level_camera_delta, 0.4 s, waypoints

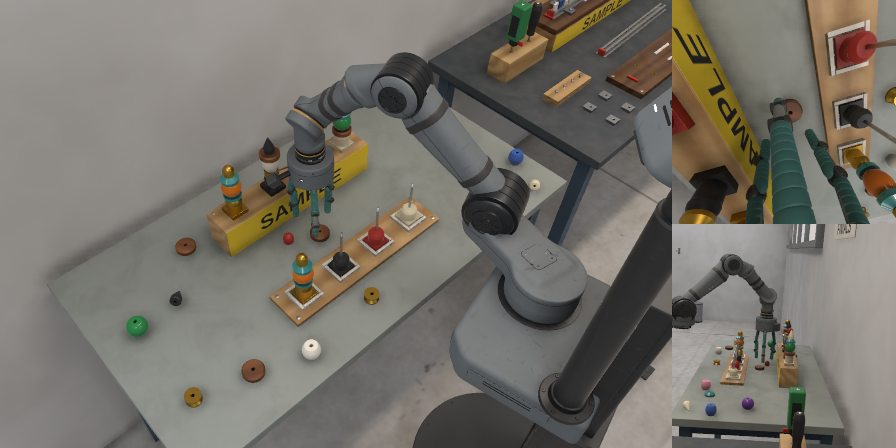R -56 1117 975, 0 100 0, 93 0 -36, 71. Base. Camera 2027, 0 76 65, 100 0 0

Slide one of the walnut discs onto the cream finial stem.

R498543499500500500500 B500500500
